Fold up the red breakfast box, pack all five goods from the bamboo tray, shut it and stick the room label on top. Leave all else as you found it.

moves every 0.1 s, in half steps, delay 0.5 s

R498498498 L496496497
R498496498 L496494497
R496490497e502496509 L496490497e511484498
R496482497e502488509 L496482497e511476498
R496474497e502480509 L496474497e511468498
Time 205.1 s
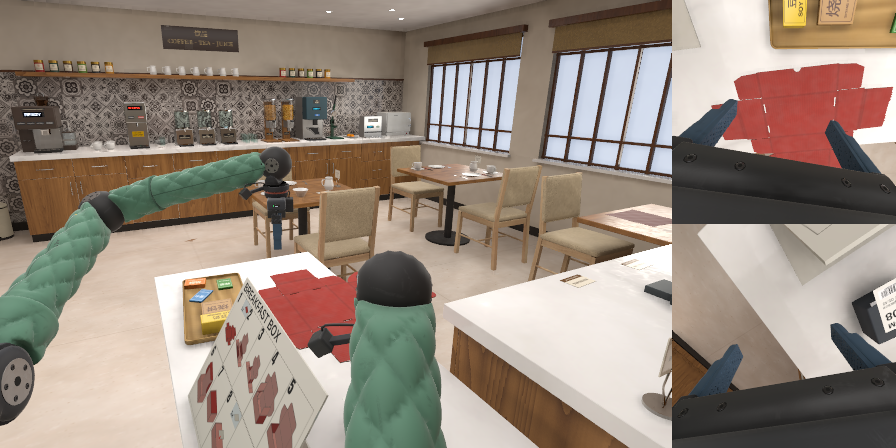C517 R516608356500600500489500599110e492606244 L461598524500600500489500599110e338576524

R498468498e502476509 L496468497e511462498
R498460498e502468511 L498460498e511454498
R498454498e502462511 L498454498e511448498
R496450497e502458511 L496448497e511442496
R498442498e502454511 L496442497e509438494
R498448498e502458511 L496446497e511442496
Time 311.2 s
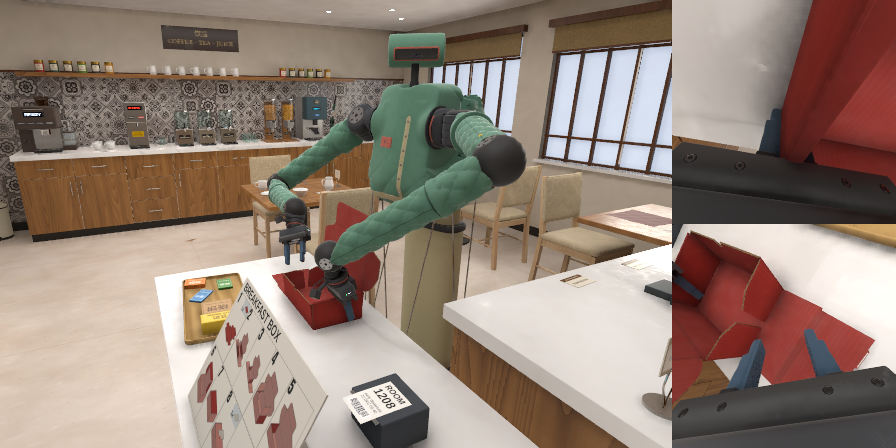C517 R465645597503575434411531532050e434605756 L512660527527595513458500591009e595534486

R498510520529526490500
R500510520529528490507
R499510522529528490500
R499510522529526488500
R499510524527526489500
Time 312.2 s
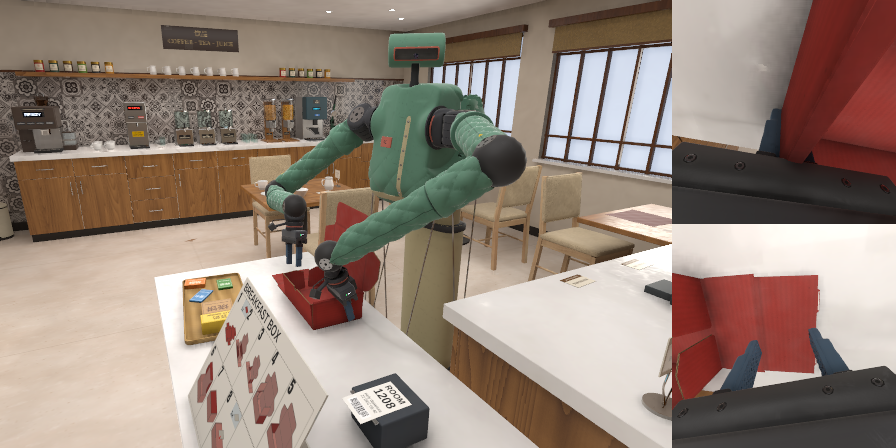C517 R463651608499598479444517581060e433611741 L512660527527595513458500591009e595534486

hold
hold
R502520500
R504540501
R506544501500500498500
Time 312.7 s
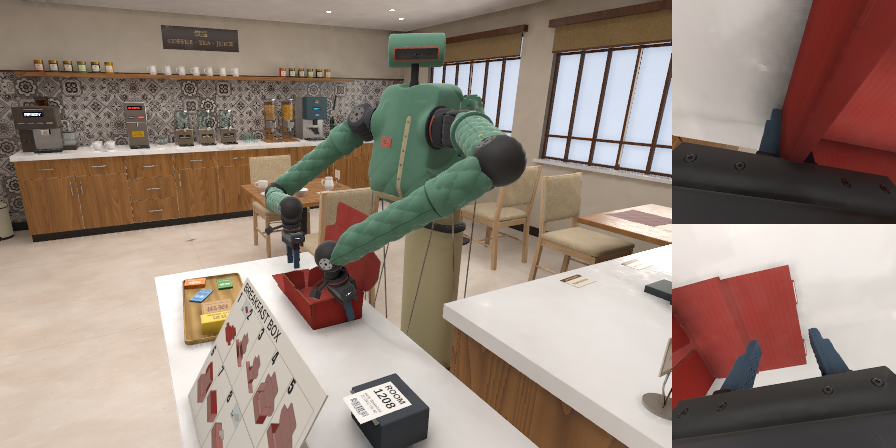C517 R462653612503600494457507590060e433612738 L512660527527595513458500591009e595534486

R505534497
R506520491
R509504486
R509504486
R506502489
R505488495
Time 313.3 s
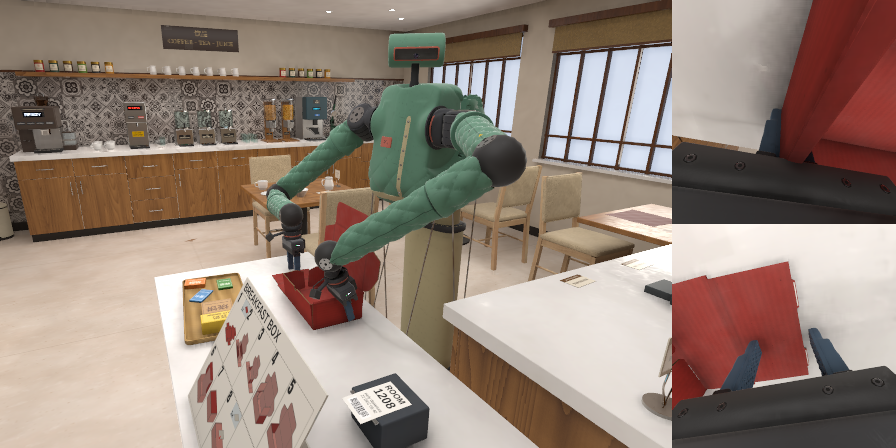C517 R463661612503600494457507590060e435614738 L512660527527595513458500591009e595534486

R506470493
R509450488
R512440480
R517442469
R517452467
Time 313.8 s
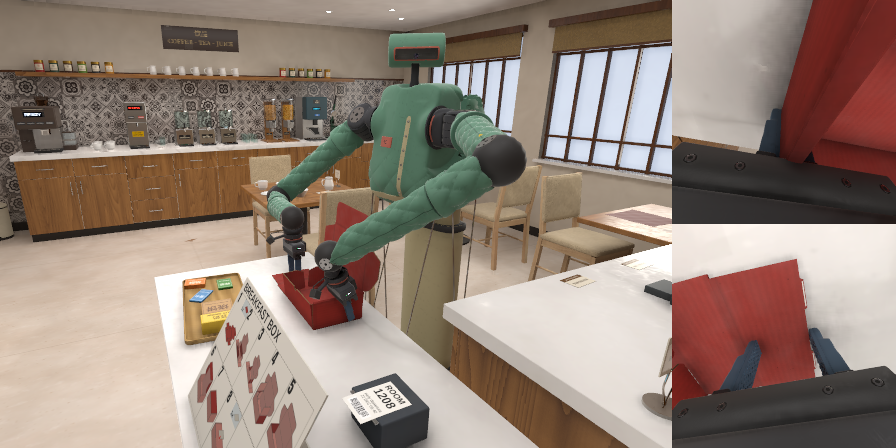C517 R463662610503600495457505590061e436616735 L512660527527595513458500591009e595534486

R506476493
R491508525496500499500
R483532539
R487546532
R492552519
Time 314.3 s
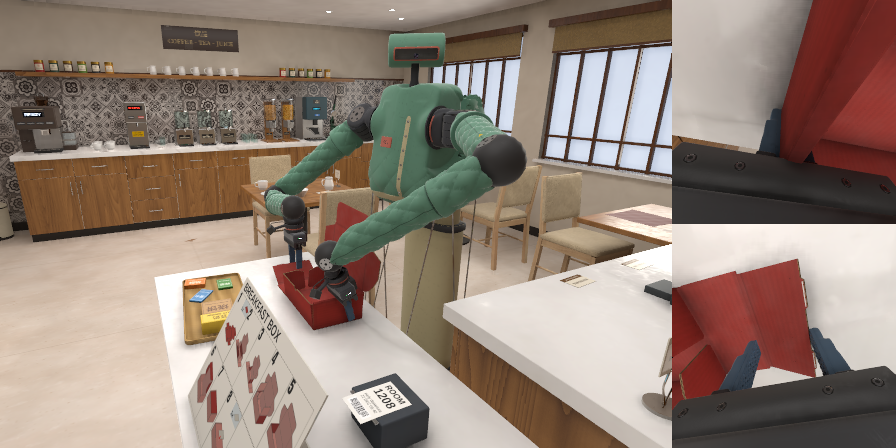C517 R465650606503600495457505590062e434614730 L512660527527595513458500591009e595534486

R498546508
R503528496
R507506487
R509482488
R508466491
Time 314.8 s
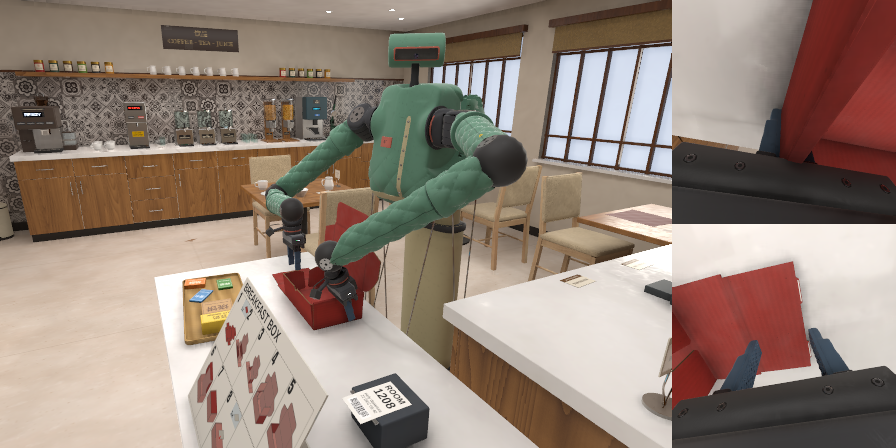C517 R463656611503600494457507590060e434614736 L512660527527595513458500591009e595534486

R509456488
R510450480
R515448468
R521450459e490498443
R525458450
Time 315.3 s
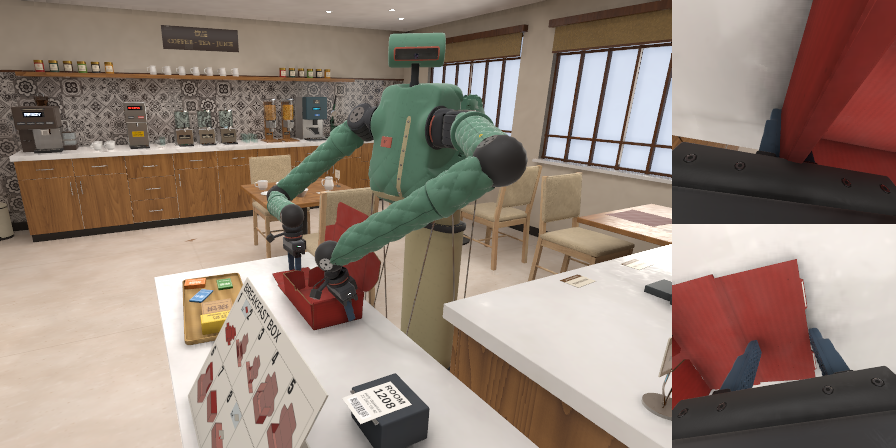C517 R464659609503600494457507590061e436616736 L512660527527595513458500591009e595534486

R528466447
R527476449
R526488456
R513514476
R502534498
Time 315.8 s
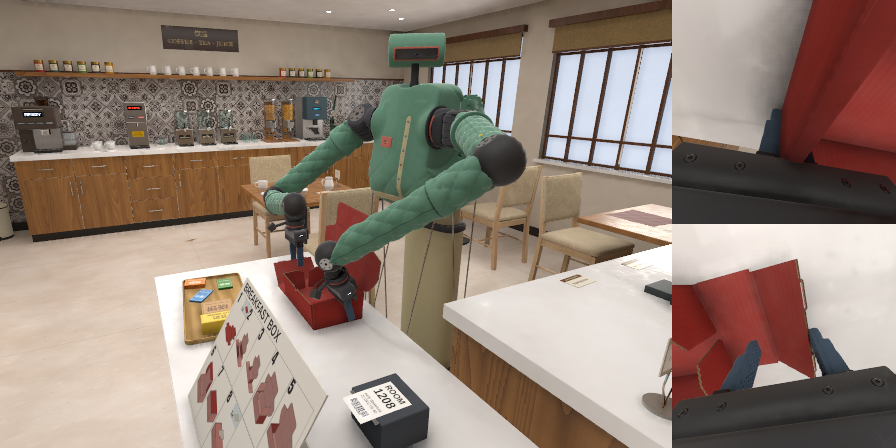C517 R467647603503600495457506590060e433614727 L512660527528595513458500591009e595534486

R498528508
hold
hold
hold
hold
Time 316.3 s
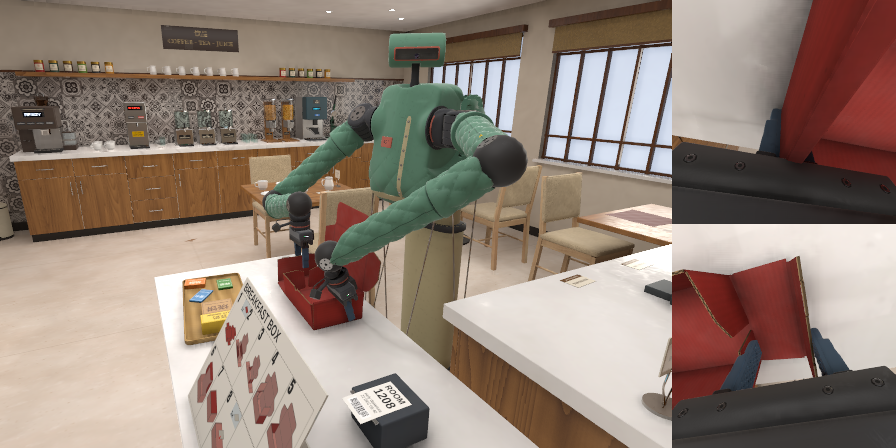C517 R472646593503600494457506590060e434617713 L512660527527595513458500591009e595534486

hold
hold
R499498504
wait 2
R502498502
hold
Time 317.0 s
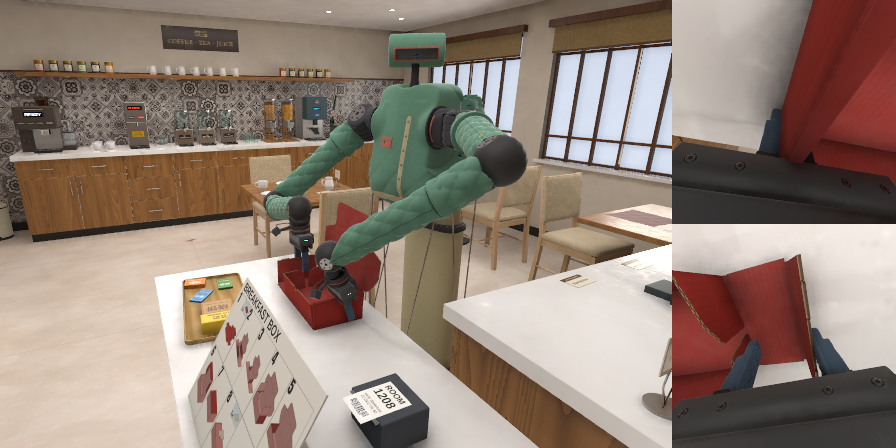C517 R471648593503600494457507590060e435618715 L512660527527595513458500591009e595534486

R499498506500500500480
R495498513502500500500
R494500519504500503460
R493500521
R494500519502500500480
R492500519502500500500
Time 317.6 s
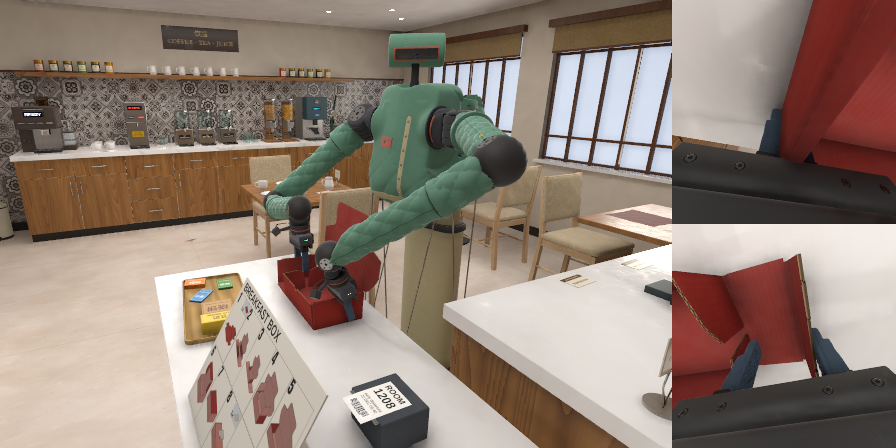C517 R471648593503600494457507590060e435617715 L512660527527595513458500591009e595534486

R498490510505500503500e486486489
R502470498511500506500e470466459
R506454491513500507500e457448440
R507448485509500504500e456440440
R510450482e460440447
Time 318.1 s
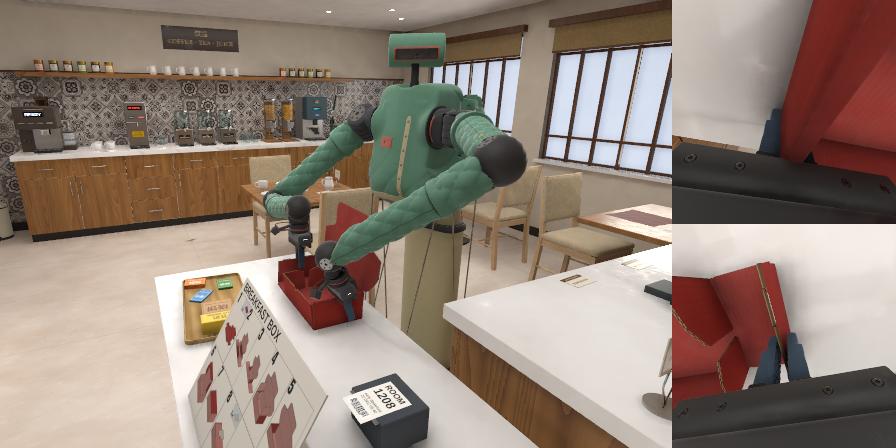C517 R470648598502600496457504590005e434616719 L512660527527595513458500591009e595534486

R513448478e466442448
R514454474500500502500e470444447
R517456469e471444443
R510472482492498498500e478460479
R496494507477498491500e488486549
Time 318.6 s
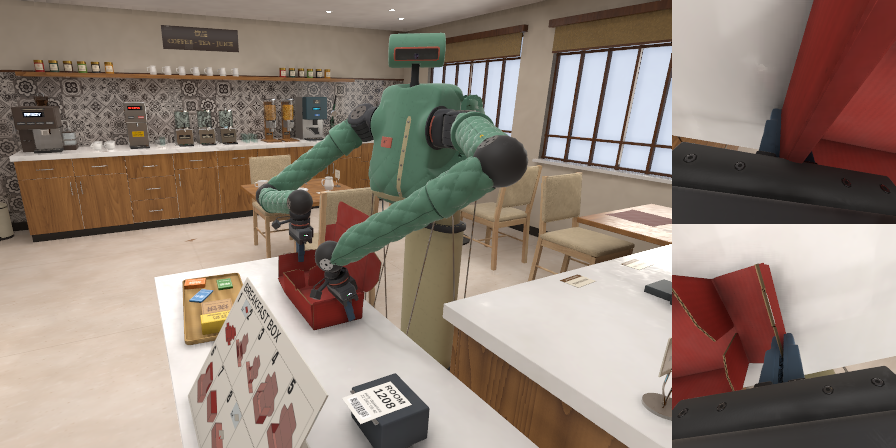C517 R470641596498600504457495590002e426607710 L512660527527595514457499591009e595534486

R485512532468500487500
R482516539464500484500e512524619
R484518537466500485500e522532619
R485522534466500487500
R487526532466500485515
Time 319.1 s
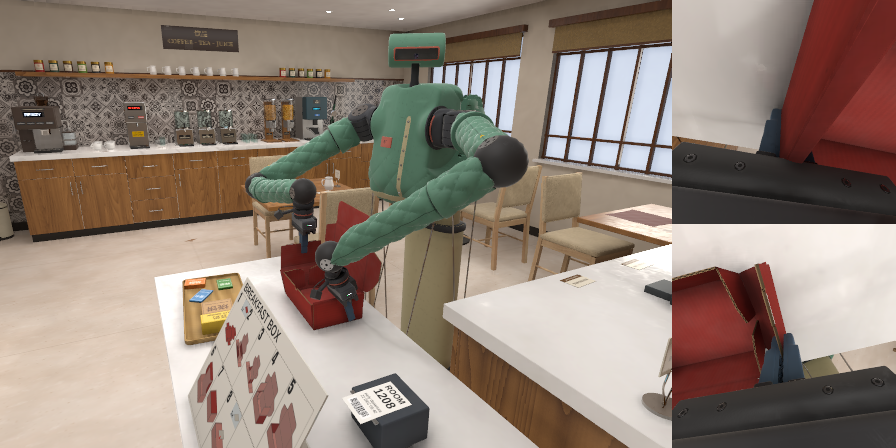C517 R473631590499600504457496590002e419593699 L512660527527595514457498590009e596534486

R488524528466500485507
R491520523466500485530
R492512517466500485500
R496512511466500485540
R497510505466500485500
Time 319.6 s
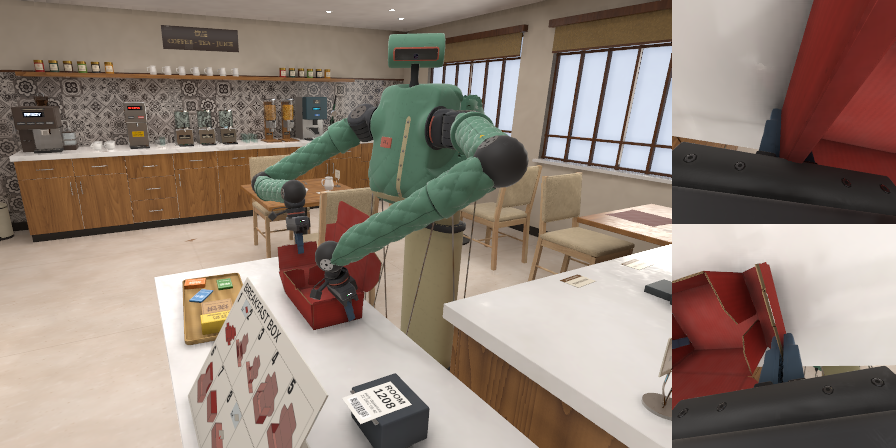C517 R470636597512596475459528587002e421598729 L512660527527595514458498591009e596534486

R500510502466500485522
R502508500467500483500
R505506497465500482518e521502537
R506506493464500484500
R506506491466500485517
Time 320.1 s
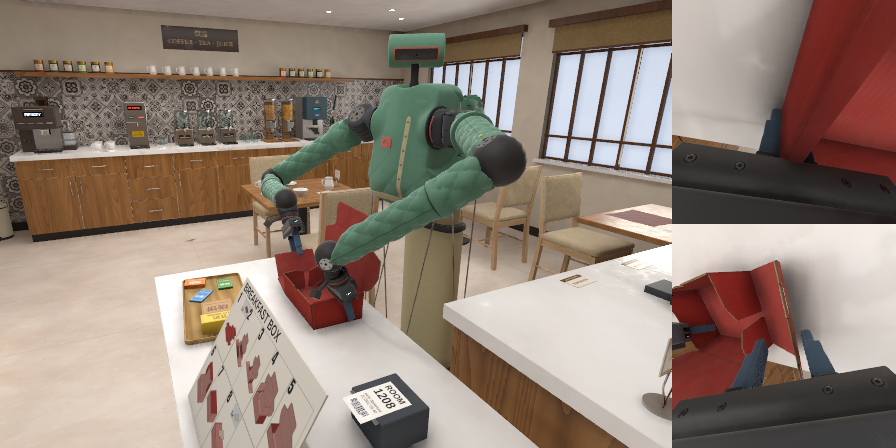C517 R468641602525582448465558574053e428599754 L512660527528595513458500591009e595534486

R508506489466500485500
R506504491474502488500
hold
R502498498
hold
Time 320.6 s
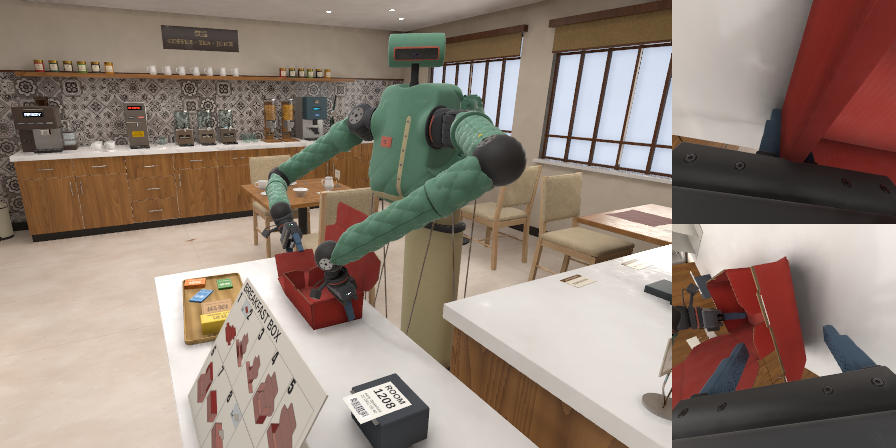C517 R468643602536558427475582552093e435599767 L512660527528595513458500591009e595534486

hold
hold
hold
R504496499
hold
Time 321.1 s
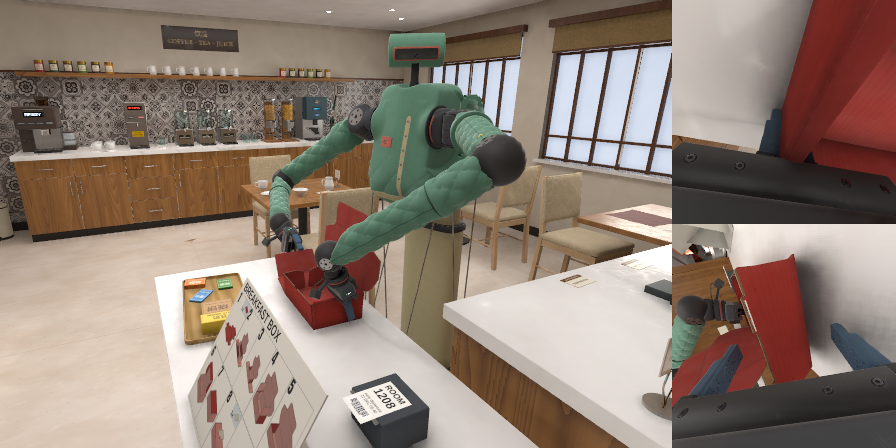C517 R468644600539541418482591537110e438602770 L512660527528595513458500591009e595534486

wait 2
R510500482489500494500
R518500463480500490500
R524496454481500492500e520552461
R524484454491500496500e501530455
R521466459e485510454
R520454463
